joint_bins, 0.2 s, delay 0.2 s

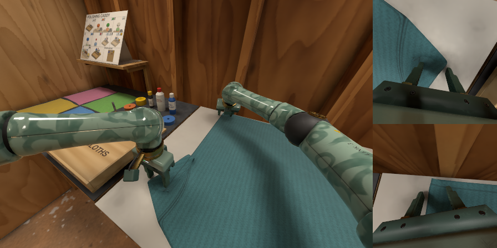R joints 98 40 -77 50 77 -77 -111, 772 -464 838, 48 -30 -82, -54 -84 -1, 55. L joints 119 7 -103 92 129 -92 60, 496 -31 835, -1 -2 -100, 77 64 -2, 55. Torso joints 166. Base. Head -20 34. Camera 230 -30 1215, 78 -28 -56, -34 -94 0

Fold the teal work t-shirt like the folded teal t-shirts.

129 125 127 124 127 125 127 128 122 133 133 124 135 129 118 129 128 128 128 128 128 128
